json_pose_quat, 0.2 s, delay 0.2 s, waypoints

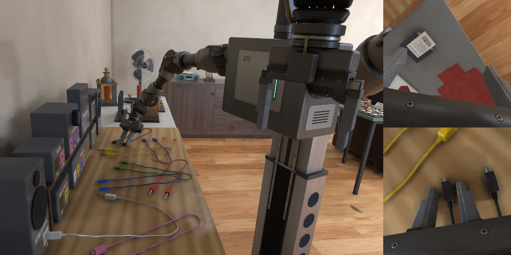R 356 -664 16, 53 41 -74, 61 -79 0, 28. L 414 397 414, 0 0 -100, -34 94 0, 110. Base. Camera 768 669 534, -49 -82 -29, -86 50 6
{"right": {"position": [0.356, -0.664, 0.016], "rotation": [0.116, -0.884, -0.301, -0.339], "gripper": 0.028}, "left": {"position": [0.414, 0.397, 0.414], "rotation": [0.002, 0.175, -0.985, 0.000], "gripper": 0.110}, "base": [0.000, 0.000, 0.000]}

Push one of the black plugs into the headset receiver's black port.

{"right": {"position": [0.356, -0.663, 0.016], "gripper": 0.000}, "left": {"rotation": [0.001, 0.171, -0.985, -0.001]}}
